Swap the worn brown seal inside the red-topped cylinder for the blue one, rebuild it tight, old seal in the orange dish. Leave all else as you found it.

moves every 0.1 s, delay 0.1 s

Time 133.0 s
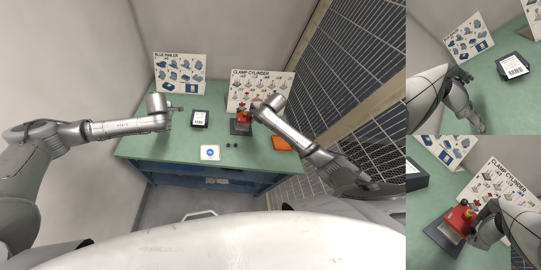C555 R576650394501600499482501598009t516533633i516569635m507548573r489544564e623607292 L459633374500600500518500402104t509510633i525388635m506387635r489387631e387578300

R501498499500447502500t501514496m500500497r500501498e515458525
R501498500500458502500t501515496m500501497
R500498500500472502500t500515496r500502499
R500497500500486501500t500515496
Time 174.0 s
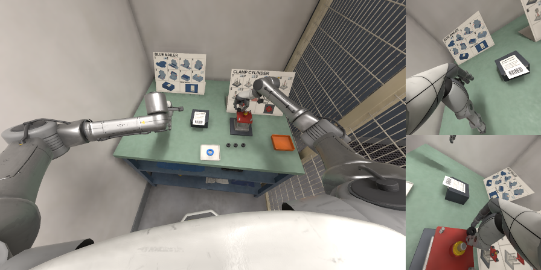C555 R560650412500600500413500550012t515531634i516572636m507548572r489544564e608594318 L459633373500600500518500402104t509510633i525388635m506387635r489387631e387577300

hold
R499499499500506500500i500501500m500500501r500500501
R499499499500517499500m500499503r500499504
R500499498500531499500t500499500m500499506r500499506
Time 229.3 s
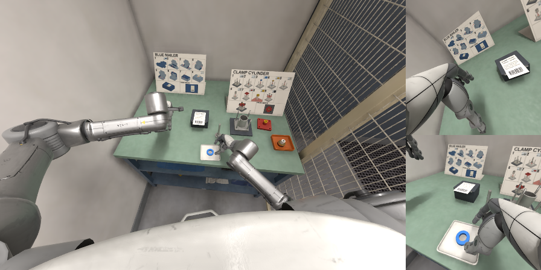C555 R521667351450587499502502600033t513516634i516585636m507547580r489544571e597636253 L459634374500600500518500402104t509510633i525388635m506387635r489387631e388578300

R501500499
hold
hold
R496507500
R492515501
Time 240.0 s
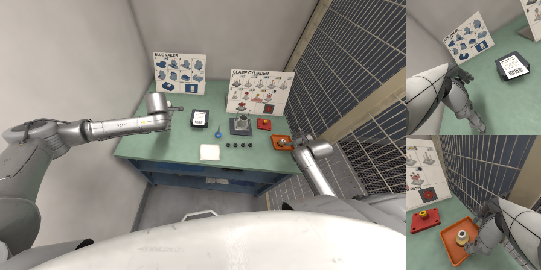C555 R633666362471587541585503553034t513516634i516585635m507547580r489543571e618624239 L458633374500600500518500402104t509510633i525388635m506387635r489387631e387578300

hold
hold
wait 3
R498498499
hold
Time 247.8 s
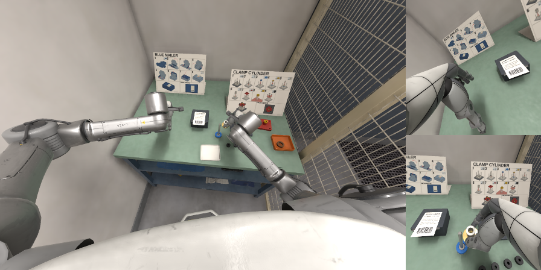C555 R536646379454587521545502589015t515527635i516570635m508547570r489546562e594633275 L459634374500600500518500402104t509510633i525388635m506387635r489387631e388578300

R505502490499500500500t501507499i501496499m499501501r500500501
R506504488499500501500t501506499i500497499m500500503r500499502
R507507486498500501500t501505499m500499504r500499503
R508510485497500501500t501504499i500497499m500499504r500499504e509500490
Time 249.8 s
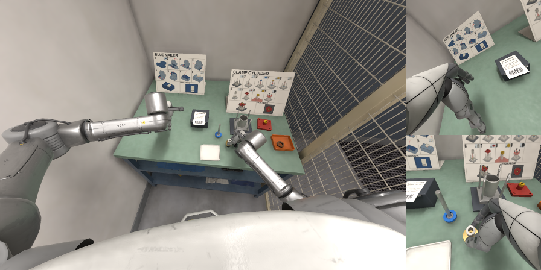C555 R544674366447585505544522587016t515527634i516571635m507547572r489545564e599635260 L459634374500600500518500402104t509510633i525388635m506387635r489387631e387578300

R499499499t501505499i501494499
Rt501510498i501490498m500501500r500501500
Rt501513497i502488497m500500497r500501497
Rt501513497
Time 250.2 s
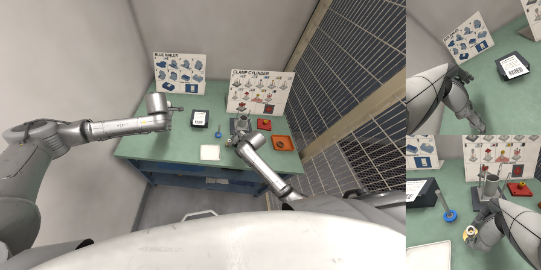C555 R544674366447585505544522587016t515527634i516570635m507547575r489544567e599635260 L459634374500600500518500402104t509510633i525388635m506387635r489387631e387578300

Rt501511498i501491498m500500497r500501497
Rt501510498i500493498m500500497r500501497
Rt501509498m500501497
R500500499t501506499i501495499m500501499r499500500
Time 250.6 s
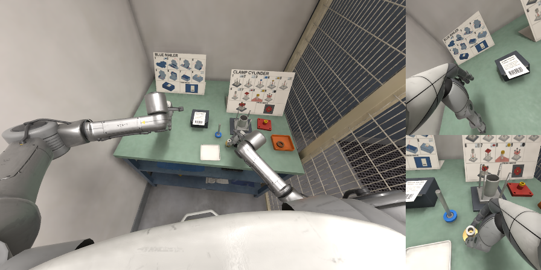C555 R544674366447585505544522587015t515527634i516570635m507547571r489546563e599635260 L459634374500600500518500402104t509510633i525388635m506387635r489387631e387578300

R501502499t501505499i501496499m500500502r500499502
R501503499i500497499m500499504r500499503
R500504499t501504499m500499504r500499503
R500504499t501506499i501495499m500500503
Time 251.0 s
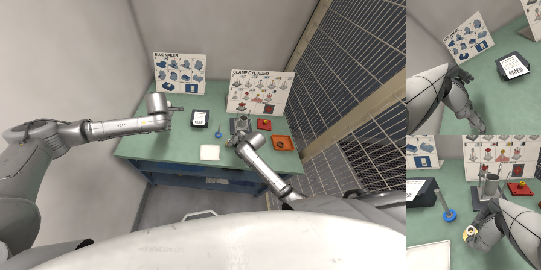C555 R544675366447585505544522587016t515527634i517571635m507547572r489545564e599635260 L459634374500600500518500402104t509510633i525388635m506387635r489387631e387578300

R500503499t501510498i501490498m500501500
R500502499t501512497i501488497m500501498r500501498
Rt501513497i501488497m500500497r500501497
Rt501506499i501494499m500500499r500500499
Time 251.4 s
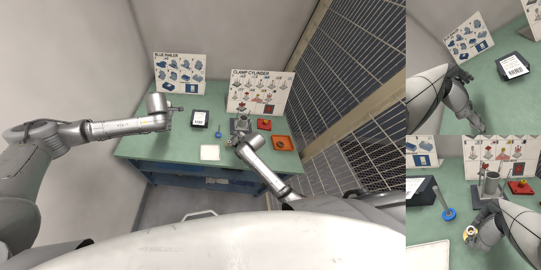C555 R544677366447585505544522587015t515527634i516570635m507548573r489545565e598635260 L459634374500600500518500402104t509510633i525388635m506387635r489387631e387578300

Rt500501500i500501500m500500502r500499502
Rt500499500
Ri500501500
Rt500499500i500501500
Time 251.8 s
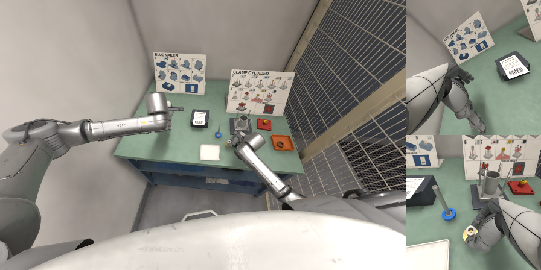C555 R544677366447585505544522587017t515526634i516572635m507547573r489544565e598635260 L459634374500600500518500402104t509510633i525388635m506387635r489387631e387578300

Rt500498500i500502500
Rt499495500i500506500m500500501r500500501
Rt499493500i500509500m500500502r500499503
Rt499491500i500511500m500500502r500499504
Rt499494500m500500505r500500504
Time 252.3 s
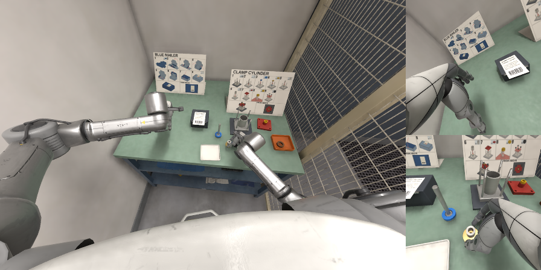C555 R544677366447585505544522587027t514520634i516580635m507547575r489544568e598635260 L459634374500600500518500402104t509510633i525388635m506387635r489387631e387578300

hold
hold
Rm500500501
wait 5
R500497499501498500500
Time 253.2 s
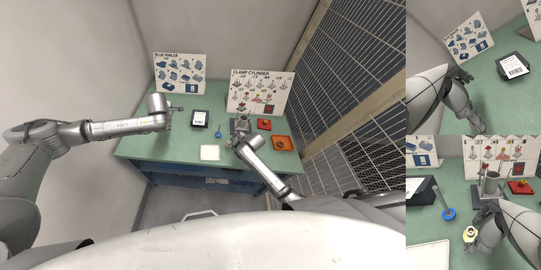C555 R544677366447585505544522587034t513516634i516586635m507547580r489544571e598635260 L459634374500600500518500402104t509510633i525388635m506387635r489387631e387578300

R499496498503496499500
R499494497504494498500
R499494497506491497500
R499496496508489497500
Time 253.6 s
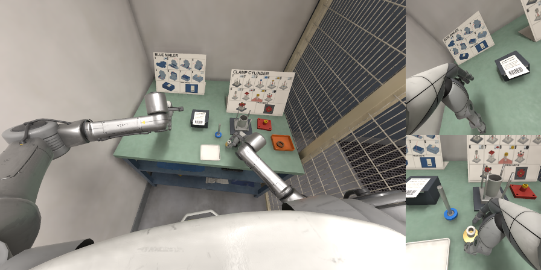C555 R544675365449586506538517591034t513516634i516586635m507547580r489544571e600634259 L459634374500600500518500402104t509510633i525388635m506387635r489387631e387578300

R499498496509488497500
R499499496508489498500
R498499496507490499500
R499499497505493500500
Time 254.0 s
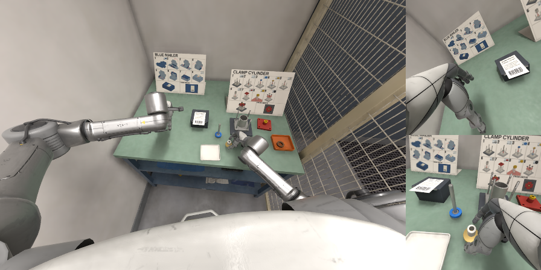C555 R544675364451587507523504597034t513516634i516586635m507547580r489544571e606632258 L459634374500600500518500402104t509510633i525388635m506387635r489387631e387578300

R500499498503495500500
R500499499502497500500
hold
hold
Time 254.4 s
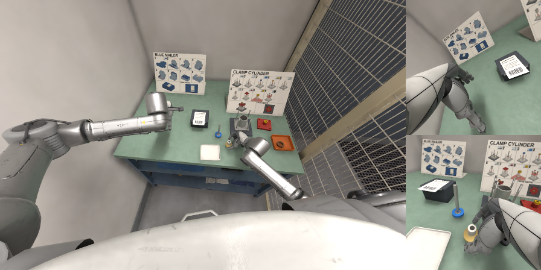C555 R544675364451587508516500599034t513516634i516586635m507547580r489544571e609630257 L459634374500600500518500402104t509510633i525388635m506387635r489387631e387578300

Rt500501500i500498500
Rt501505500i500495500
Rt501508500i500492500
Rt502510500i500490500
Rt502510500i500489500
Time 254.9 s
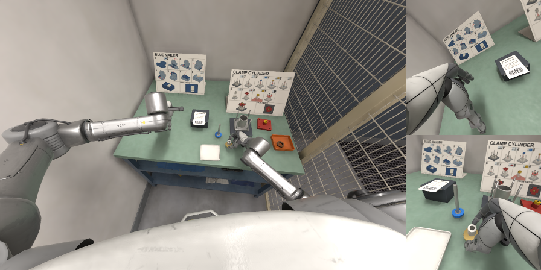C555 R544675364451587508516500599025t514522634i516579636m507547580r489544571e609630257 L459634374500600500518500402104t509510633i525388635m506387635r489387631e387578300

Rt502510500i500495500
Rt501503500i500495500
Rt500501500i500499500
Rt500503499i500494499
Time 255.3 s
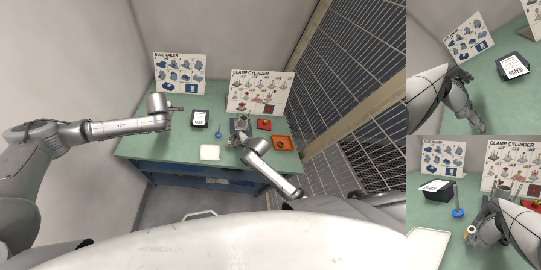C555 R544675364451587508516500599012t515531634i516570636m507547580r489544571e609630257 L459634374500600500518500402104t509510633i525388635m506387635r489387631e387578300

Rt500501500i500498500
Rt500502500i500498500
Rt501506498i501494498m500500498r500500499
Rt501507498i501493498m500500496r500500497
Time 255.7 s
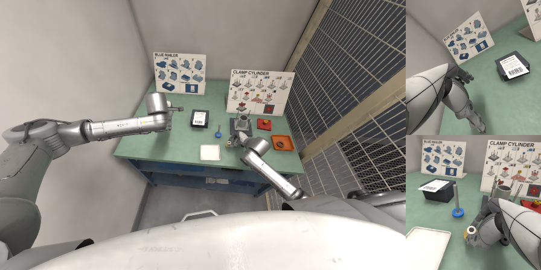C555 R544675364451587508516500599010t515532634i516569636m507547580r489544571e609630257 L459634374500600500518500402104t509510633i525388635m506387635r489387631e387578300

Rt501508498i501493498
Rt501507499m500500497r500500497
Rt500505499i500495499
Rt500502500i500498500m500500501r500500501
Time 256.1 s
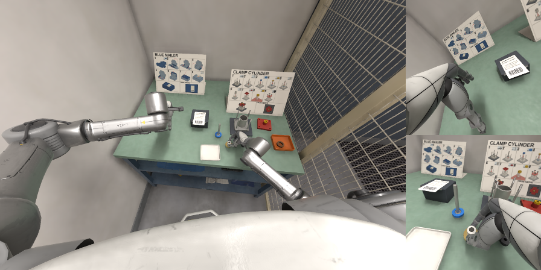C555 R544675364451587508516500599009t516533634i517567635m507548575r489544567e609630257 L459634374500600500518500402104t509510633i525388635m506387635r489387631e387578300

Rt500499500i500501500
hold
Rt500499500
Rt500499500i500501500
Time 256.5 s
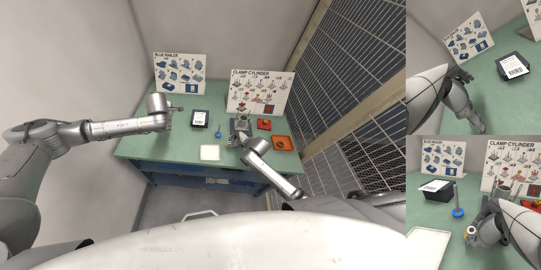C555 R544675364451587508516500599011t515531634i517569635m507548576r489544568e609630257 L459634374500600500518500402104t509510633i525388635m506387635r489387631e387578300

Rt499497500i500503500
Rt499493500i500508500m500500501r500500501
Rt499490500i500511500m500500502r500500502
Rt498489500i499512500
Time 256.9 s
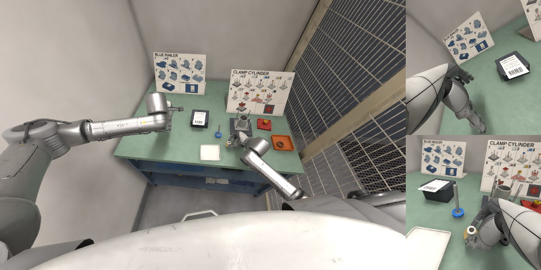C555 R544675364451587508516500599022t514524634i517577635m507548578r489544569e609630257 L459634374500600500518500402104t509510633i525388635m506387635r489387631e387578300

Ri500509500m499500502r500500502
hold
Rt500498500i500502500
Rm500500501
hold
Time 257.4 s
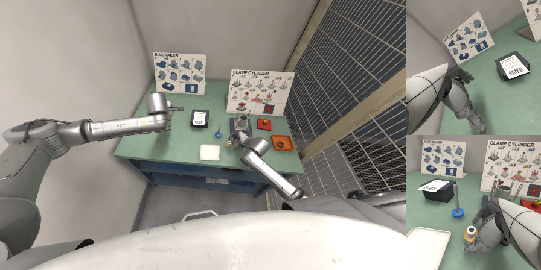C555 R544675364451587508516500599034t513516634i516586635m506547580r489544571e609630257 L459634374500600500518500402104t509510633i525388635m506387635r489387631e387578300

R499503499
R499507499499500500500
R500508499
R500507500
hold
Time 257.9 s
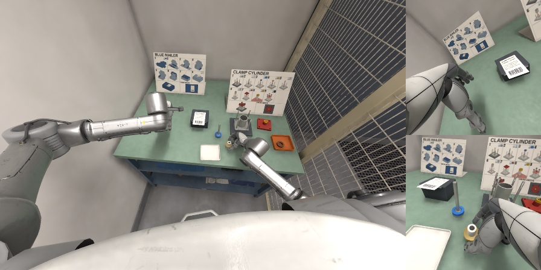C555 R544677364451587507516501599034t513516634i516586635m507547580r489544571e608631257 L459634374500600500518500402104t509510633i525388635m506387635r489387631e387578300

hold
hold
Rt501503500i500497500
Rt501507500i500493500
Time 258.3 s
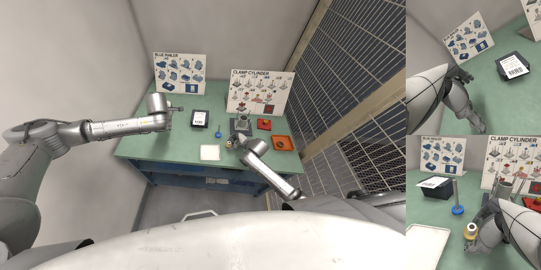C555 R544678364451587507516501599034t513516634i516586635m507547580r489544571e608631257 L459634374500600500518500402104t509510633i525388635m506387635r489387631e387578300

Rt502509500i500490500
Rt502510500i500489500
Rt500502499i500497499
Rt500506498i501494498m500500497r500500497
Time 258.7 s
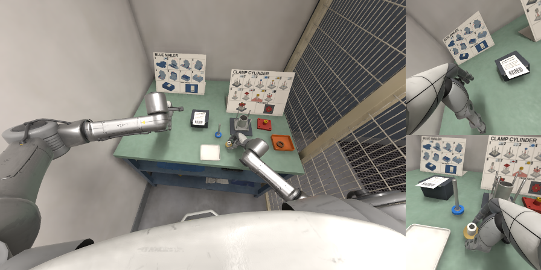C555 R544678364451587507516501599023t514523635i516578636m507547580r489544571e608631257 L459634374500600500518500402104t509510633i525388635m506387635r489387631e387578300

Rt500510498i501490498
Rt500510498m500500497r500500497
Rt500511498i501489498m500500497r500500497
Rt500512498m500500497r500500497
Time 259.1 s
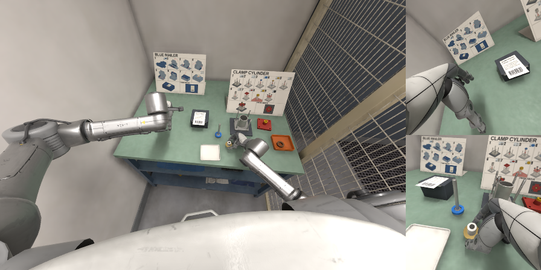C555 R544678364451587507516501599022t514523634i516577635m507547577r489544568e608631257 L459634374500600500518500402104t509510633i525388635m506387635r489387631e387578300

Rt500512498i501489498m500500497r500501497
Rt500512498m500500497r500501497
Rt500512498m500500497r500501497
R500496499t500511498m500500497r500501497
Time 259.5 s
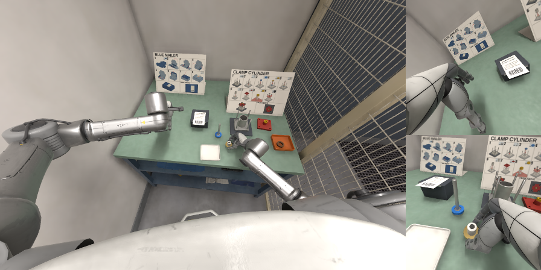C555 R544678364451587507516501599022t514524634i516577635m507548572r489545564e608631257 L459634374500600500518500402104t509510633i525388635m506387635r489387631e387578300

R500491499t501511498i502488498m500500497r500501497
R500483499t500511498m500501497r500501498
R499477499500502500500t500511498e506496506
R498469502500506500500t500511498e500500507
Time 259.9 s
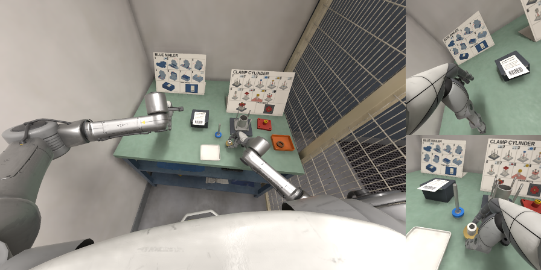C555 R544674364451587507517501599022t514524634i517577635m507548568r489546560e609630257 L459634374500600500518500402104t509510633i525388635m506387635r489387631e387578300

R496460506500510500500t500511498
R493456511500512500500t500512498
R491457516500514500500t500512498
R488463521500513500500t500512498
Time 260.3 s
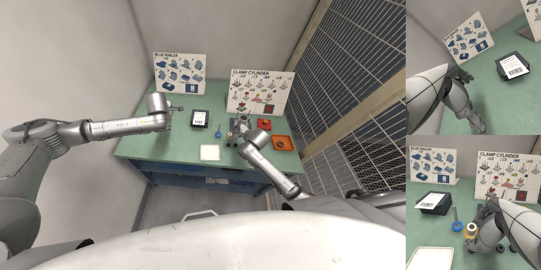C555 R542658368452587515531501595023t514524634i517577635m507549568r489546560e606632261 L458633374500600500518500402104t509510633i525388635m506387635r489387631e387578300

R487471524500511500500t500512498
R488479522500508500500t500512498
R491487516t500512498
R495493509500502499500t501512498
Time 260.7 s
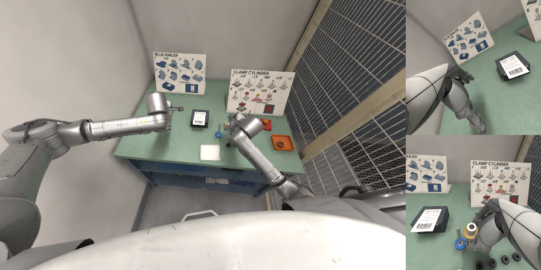C555 R537647377454586521544502590023t514524634i517577635m507549568r489546560e594634271 L459633374500600500518500402104t509510633i525388635m506387635r489387631e388578300

R498497503t501512498
Rt501512498
Rt501512498
Rt501512498
Rt501512498
Rt501512498
R500498499t501512498
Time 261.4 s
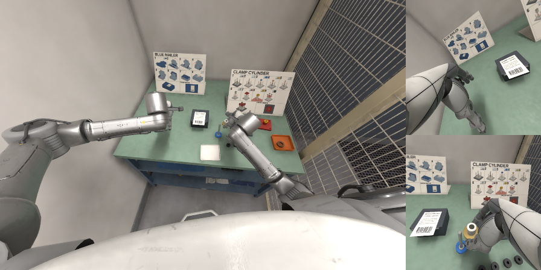C555 R536646379455587522545501589023t514524634i517577635m507549568r489546560e592634275 L459633374500600500518500402104t509510633i525388635m506387635r489387631e387578300

Rt501512498e503498503
Rt501512498
Rt501512498
Rt501512498
R497499501t501512498
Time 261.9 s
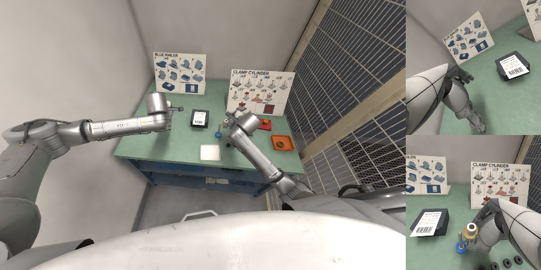C555 R536646379455587522545501589023t514524634i517577635m507549568r489546560e593634275 L459633374500600500518500402104t509510633i525388635m506387635r489387631e387578300

R490499505t501512497
R485501508t501512497
R482505509t501512498
R485507507t501511498
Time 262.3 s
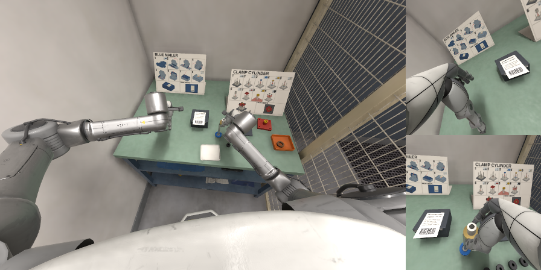C555 R532646382455587522545501589023t514524634i517577636m507549568r489546560e590634278 L459633374500600500518500402104t509510633i525388635m506387635r489387631e387578300

R492508503t501511498
R498507500t501512498
R500507498t501512498
R500507498t501512498
